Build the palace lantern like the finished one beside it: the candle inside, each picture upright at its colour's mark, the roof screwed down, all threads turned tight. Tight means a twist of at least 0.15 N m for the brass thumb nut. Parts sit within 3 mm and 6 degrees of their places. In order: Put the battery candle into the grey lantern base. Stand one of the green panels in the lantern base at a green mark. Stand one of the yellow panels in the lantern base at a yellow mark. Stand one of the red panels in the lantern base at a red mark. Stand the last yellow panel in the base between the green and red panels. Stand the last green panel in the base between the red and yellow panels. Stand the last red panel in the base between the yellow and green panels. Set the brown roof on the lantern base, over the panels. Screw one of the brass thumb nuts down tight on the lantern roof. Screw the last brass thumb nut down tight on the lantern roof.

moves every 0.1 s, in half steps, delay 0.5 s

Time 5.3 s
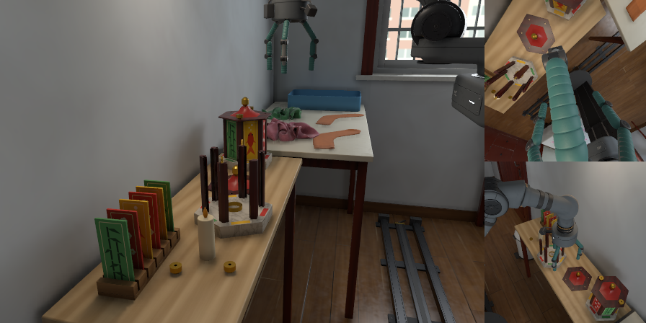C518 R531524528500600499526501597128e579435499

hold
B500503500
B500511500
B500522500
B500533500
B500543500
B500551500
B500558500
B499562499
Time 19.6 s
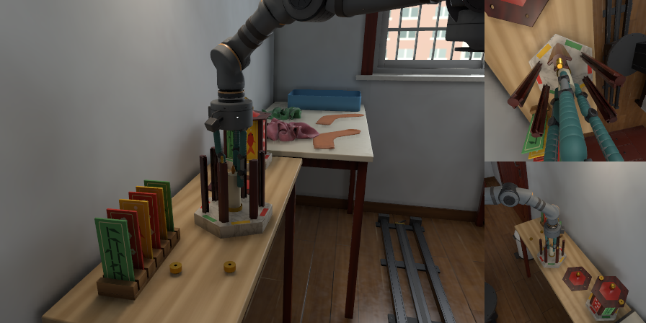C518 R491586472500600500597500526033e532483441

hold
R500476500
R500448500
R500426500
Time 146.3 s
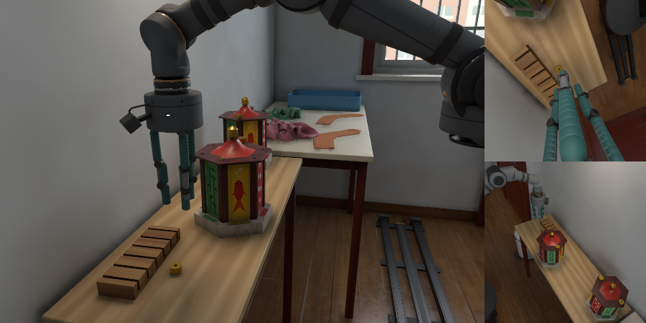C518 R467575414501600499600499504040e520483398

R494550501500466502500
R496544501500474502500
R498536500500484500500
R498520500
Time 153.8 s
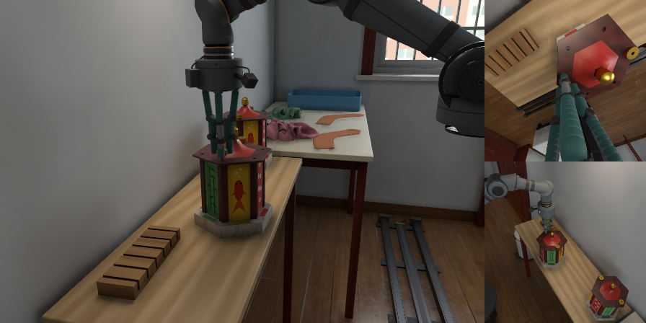C518 R486561453500600500501500600023e536476424

R503500504
R501500504
R498500502
R498500500
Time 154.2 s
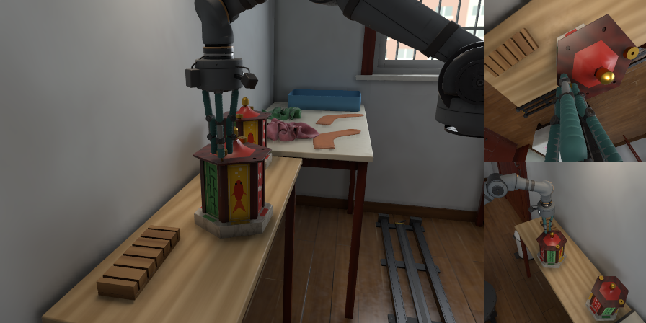C518 R486561453500600500500500600023e536476424

R499498496
R501498496
R503500495
R506500497
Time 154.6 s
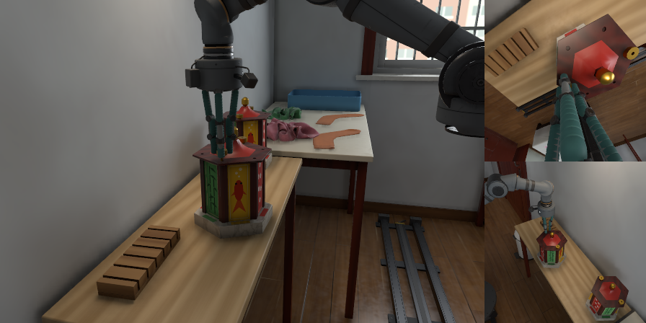C518 R485561454500600500501500600023e535477424

R506500501
R507502503
R503502506
R499502506
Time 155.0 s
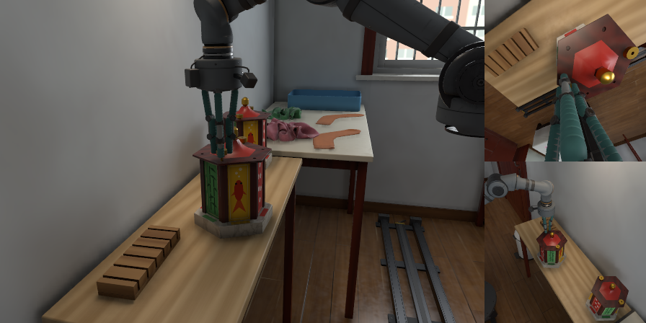C518 R486560453500600500501500600023e536476423

R495502505
R494502503
R497504496
hold
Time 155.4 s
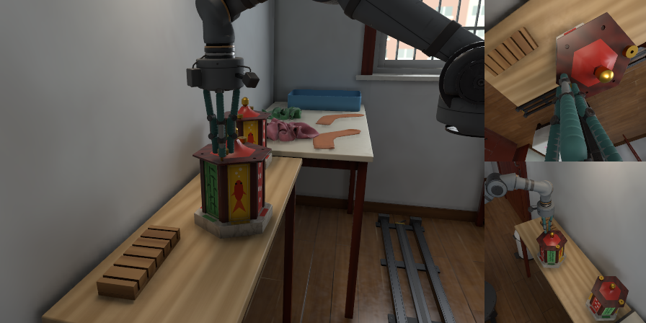C518 R486560453500600500501500600023e536476424

hold
hold
R495502497
R493502497
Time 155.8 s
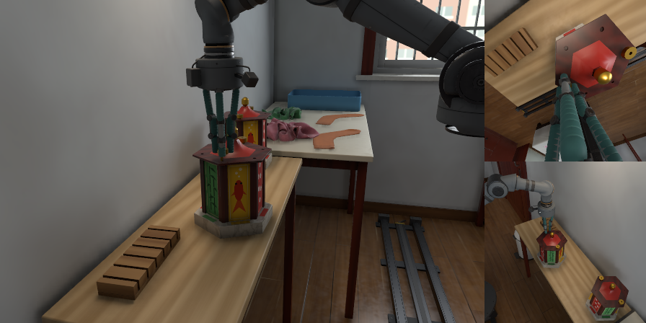C518 R486560454500600500501500600023e536477424

R493502495
R497502492
R503500493
R506498497
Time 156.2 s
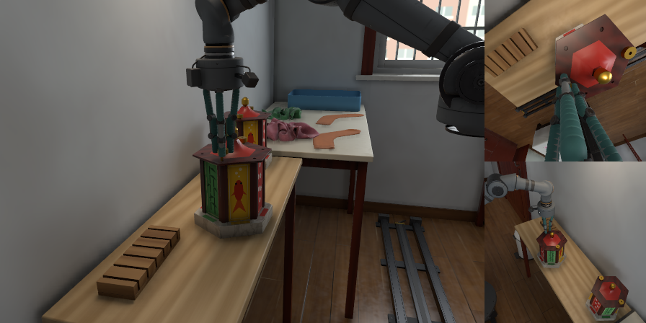C518 R486560454500600500501500600023e536477424

R508498499
R510498501
R508500503
R507500505
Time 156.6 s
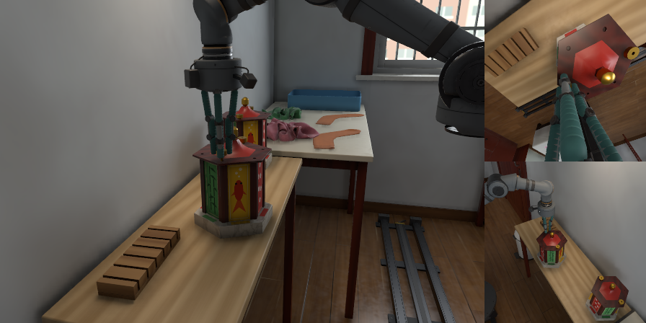C518 R485561453500600500500500600023e535476423

R503500508
R501500506
R497500505
R496500501
